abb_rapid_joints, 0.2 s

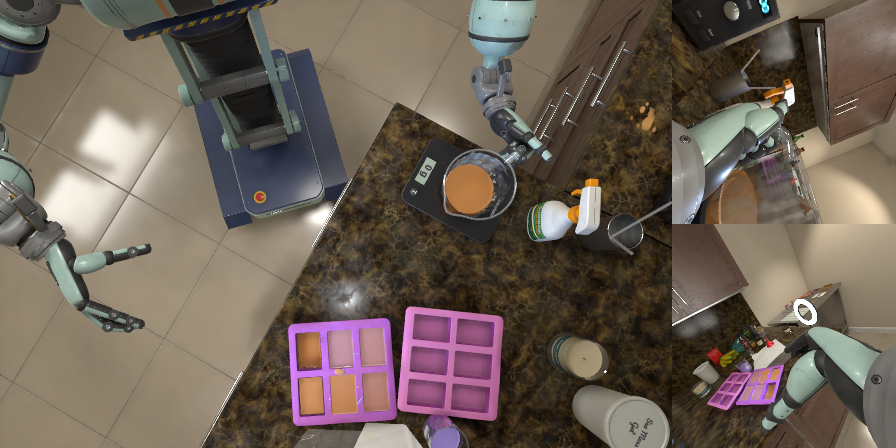R joints 28 48 -8 127 -123 63 -99, 547 -197 1198, 29 82 -49, 95 -31 4, 96, tips 15 -12 123, 21 106 124, 4 106 125, -13 107 122. L joints -17 83 -23 99 85 49 91, 515 478 1071, 69 -68 25, -71 -71 3, 0, tips 54 -100 78, 22 -40 59, 6 -43 52, -12 -43 50. Torso joints 486. Camera 608 105 1921, -10 3 -99, 27 96 1
T_ROB_R: MoveAbsJ [28.0,48.4,-8.3,127.5,-123.4,63.0,-98.8], vmax, fine, tool0;
T_ROB_R: g_MoveTo 96.0;
T_ROB_R: Set_thumb [14.9,-12.0,123.1];
T_ROB_R: Set_index [21.1,105.6,124.2];
T_ROB_R: Set_middle [3.9,106.3,125.3];
T_ROB_R: Set_ring [-12.6,106.7,121.6];
T_ROB_L: MoveAbsJ [-16.9,82.9,-22.9,99.4,84.8,49.2,91.4], vmax, fine, tool0;
T_ROB_L: g_MoveTo 0.0;
T_ROB_L: Set_thumb [54.3,-99.7,77.6];
T_ROB_L: Set_index [22.2,-40.5,58.7];
T_ROB_L: Set_middle [5.6,-43.5,51.9];
T_ROB_L: Set_ring [-12.0,-42.5,49.9];
Set_torso [485.9];

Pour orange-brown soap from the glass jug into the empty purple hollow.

T_ROB_R: MoveAbsJ [27.8,48.5,-8.1,127.6,-123.3,62.9,-98.8], vmax, fine, tool0;
T_ROB_L: MoveAbsJ [-15.5,79.7,-23.3,97.0,81.9,49.8,96.2], vmax, fine, tool0;
T_ROB_L: Set_thumb [54.3,-99.7,77.5];
T_ROB_L: Set_index [22.6,-41.5,56.9];
T_ROB_L: Set_middle [5.3,-44.7,52.3];
T_ROB_L: Set_ring [-12.2,-43.8,48.9];
